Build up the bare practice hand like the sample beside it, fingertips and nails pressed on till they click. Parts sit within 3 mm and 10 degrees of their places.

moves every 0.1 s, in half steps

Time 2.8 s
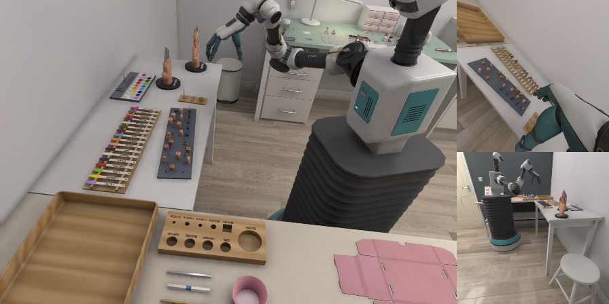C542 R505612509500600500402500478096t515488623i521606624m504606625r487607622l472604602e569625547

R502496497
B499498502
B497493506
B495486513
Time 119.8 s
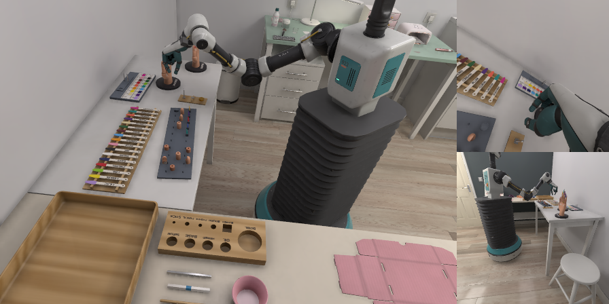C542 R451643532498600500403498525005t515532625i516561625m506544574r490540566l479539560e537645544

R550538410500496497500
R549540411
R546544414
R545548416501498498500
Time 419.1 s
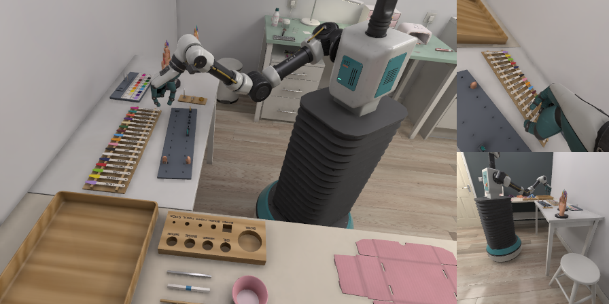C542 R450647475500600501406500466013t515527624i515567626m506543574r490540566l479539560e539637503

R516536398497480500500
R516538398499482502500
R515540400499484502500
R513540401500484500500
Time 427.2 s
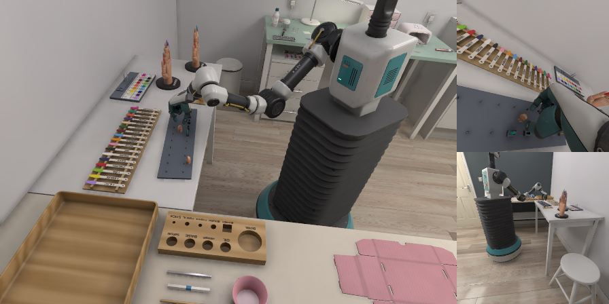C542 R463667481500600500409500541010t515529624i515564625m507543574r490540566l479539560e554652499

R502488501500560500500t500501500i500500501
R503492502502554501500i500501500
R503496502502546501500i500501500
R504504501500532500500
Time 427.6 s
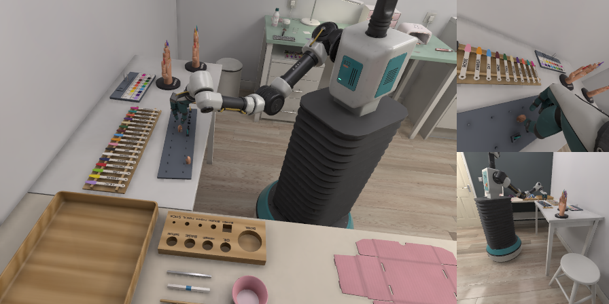C542 R463667482500600500431500573009t515530624i515564625m507543574r490540566l479539560e551645494

R503506500500520500500
R503506500500510500500
R503502500
hold
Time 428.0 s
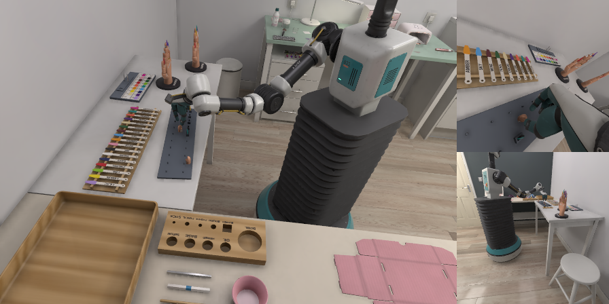C542 R463668482500600500438500579009t515530624i515563625m507543574r490540566l479539560e550644493

hold
hold
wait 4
R503508500500502500500
R504520498500506500500
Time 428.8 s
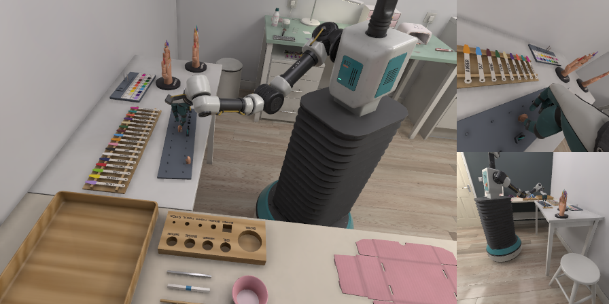C542 R463670482500600500439500579009t515530624i515563625m507543574r490540566l479539560e550644493

R504524498
R503520500t500505500i501496500
R503514500
R503506500t500505500i500495500
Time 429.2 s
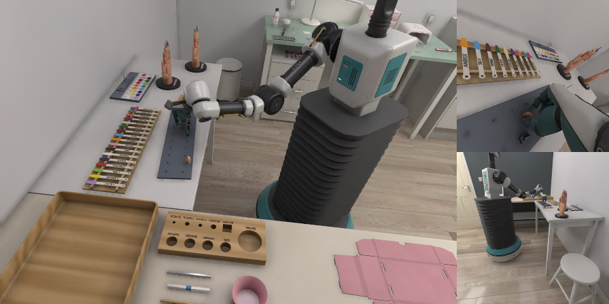C542 R463674482500600500440500580003t515534624i516560625m507543574r490540566l479539560e550645493

R503498500500500500500t500504500i500496500
R503496500t500504500i500495500
Rt500504500i500501500
Rt500501499i500498499
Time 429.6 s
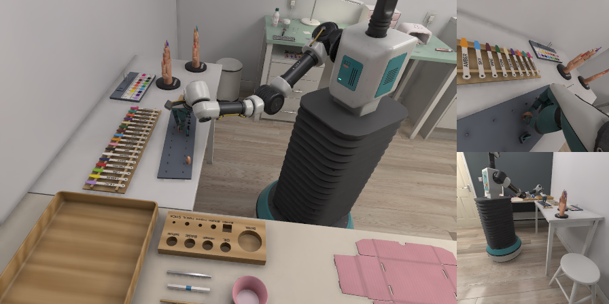C542 R463674482500600500440500580000t515536625i516558626m507543574r490540566l479539560e550645493

R503498500t500507497i501491497m500500499r500500499l500500499
Rt501513495i503484494m500500497r500500497l500500497
Rt501517494i503482493
R503498500t502516494m500500497r500500497l501500497
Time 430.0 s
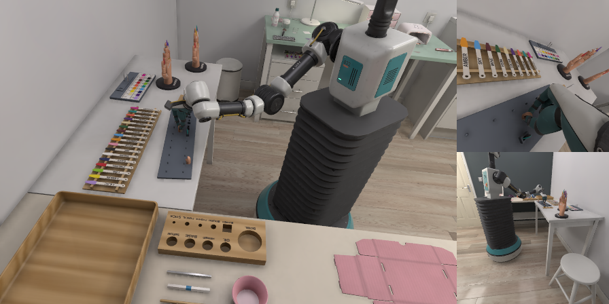C542 R463674482500600500440500580000t515537624i516556625m507543571r490540563l479540557e550645493

Ri503484494m500500497r500500497l501501498
Rt502516494m500500497l501501498
Rm500500497r500500497l500500498
hold
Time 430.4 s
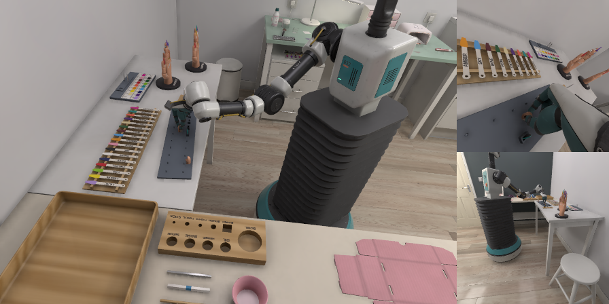C542 R464674482500600500440500580000t515537624i517556625m507543567r490540560l479540554e550645493

R500490503m500500497r500501497l500500498
R498474509500498500500
R492454527500494500500m500500497l500501498
R488440549500488500500m500501498r499501498
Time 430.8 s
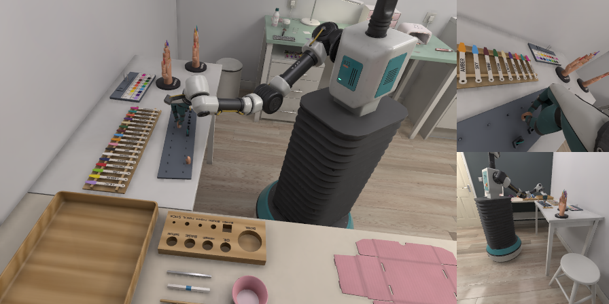C542 R462669485500600500438500578000t515537624i517556625m507544564r490541557l479541552e549645494

R483436571502484501500
R479436580502482501500
R476436586502480501500m500501499r500502499l500501499
R475438587502478501500
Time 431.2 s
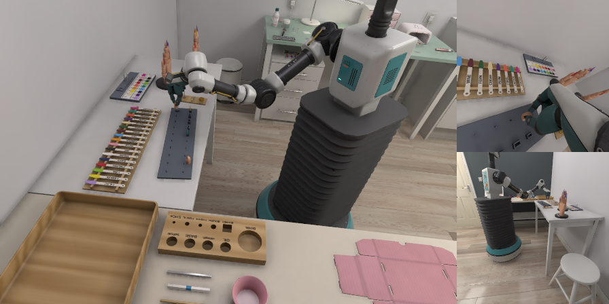C542 R457657502500600501428499569000t515537624i517556625m507545563r490542556l478542551e544645505

R476440590503478502500
R476442590503476502500
R477442588502476501500
R476444590502474501500
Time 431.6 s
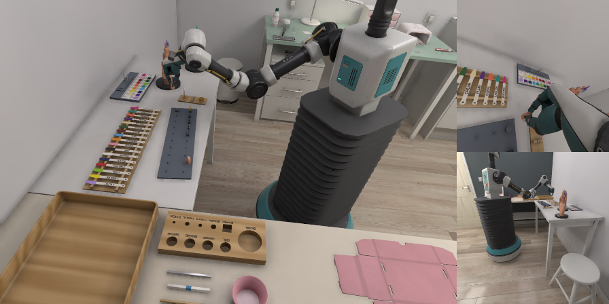C542 R452646521499600502417498556000t515537624i517556625m507545563r490543556l478542551e538644520

R476446590503476502500
R474448592502476504500t503516494
R474448592500476503500
R475448594502476501500
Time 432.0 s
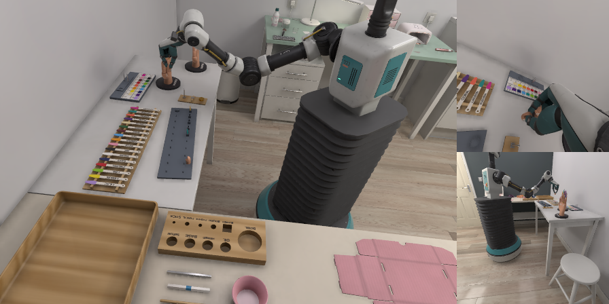C542 R446636540497600503409496541000t516537624i517556625m507545563r490543556l478542551e533638537

R475450594502478501500
R475454594500480503500
R474458592500482503500
R477464588500484503500
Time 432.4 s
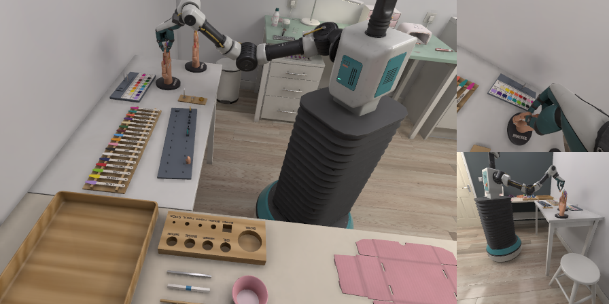C542 R440628559496600503404495527000t516537624i517556625m507545563r490543556l478542551e531628552

R480474578500488503500
R484486563
R488498544502498501500
R496512525
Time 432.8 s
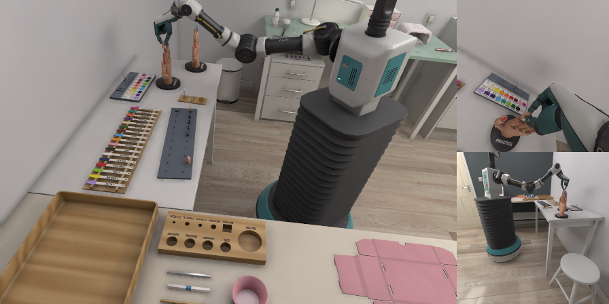C542 R436626571495600503403495523000t516537624i517556625m507545563r490543556l478542551e530622558

R501514508
R504510501
hold
R503498500
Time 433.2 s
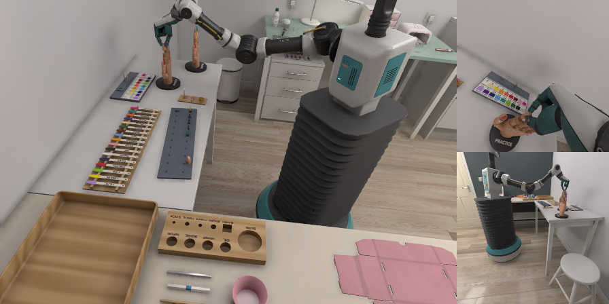C542 R436629572495600503403494523000t516537624i517556625m507545563r490543556l478542551e531623560

hold
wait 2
Rt504516494
hold
hold
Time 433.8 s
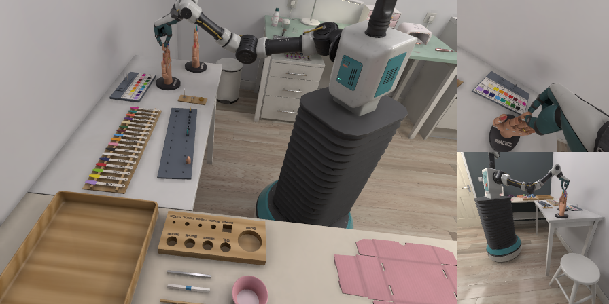C542 R436629572495600503403494523000t517537624i517556625m507545563r490543556l478542551e531623560

hold
hold
R504494498
hold
R504494498
